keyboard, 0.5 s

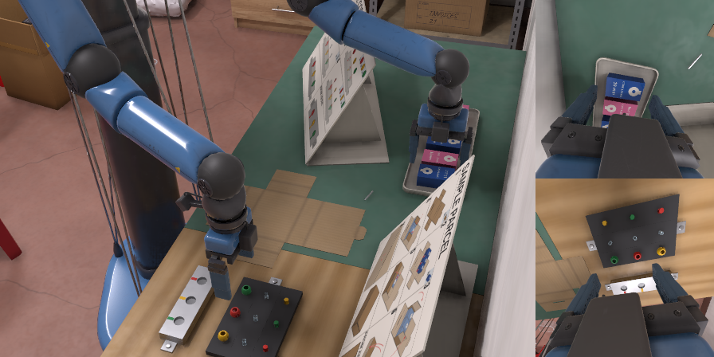R -117 918 832, 0 100 0, -36 0 -93, 94. L 307 941 1151, 0 100 0, -95 0 31, 94. Base. Camera 1012, -4 65 76, 100 6 0

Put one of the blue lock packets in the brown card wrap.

L> d1 f27 w1 x6
